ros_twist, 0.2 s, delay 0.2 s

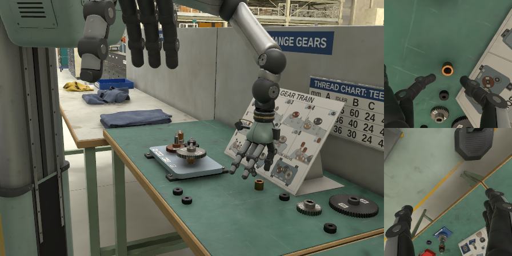R 375 -397 422, 0 0 -100, 0 100 0, 126, tips 0 -75 145, 23 74 147, 0 74 147, -23 74 147. L 462 286 65, 0 1 -100, 51 86 1, 43, tips 0 31 144, 23 -102 129, 0 -30 147, -23 -103 129. Base. Camera 553 -763 450, -27 93 -25, 96 28 2

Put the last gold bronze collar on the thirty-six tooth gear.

right_twist: {linear: {x: 0.000, y: 0.000, z: 0.000}, angular: {x: 0.00, y: 0.00, z: 0.00}}
right_gripper: {position: 0.126}
right_thumb: {thumb_x: 0.000, thumb_y: 0.000, thumb_z: 0.000}
right_index: {index_x: 0.000, index_y: 0.000, index_z: 0.000}
right_middle: {middle_x: 0.000, middle_y: 0.000, middle_z: 0.000}
right_ring: {ring_x: 0.000, ring_y: 0.000, ring_z: 0.000}
left_twist: {linear: {x: -0.003, y: -0.002, z: -0.063}, angular: {x: 0.00, y: 0.00, z: 0.00}}
left_gripper: {position: 0.036}
left_thumb: {thumb_x: 0.000, thumb_y: -0.022, thumb_z: 0.005}
left_index: {index_x: 0.000, index_y: 0.000, index_z: 0.000}
left_middle: {middle_x: 0.000, middle_y: 0.023, middle_z: 0.002}
left_ring: {ring_x: 0.000, ring_y: 0.000, ring_z: 0.000}
cmd_vel: {linear: {x: 0.000, y: 0.000}, angular: {z: 0.00}}
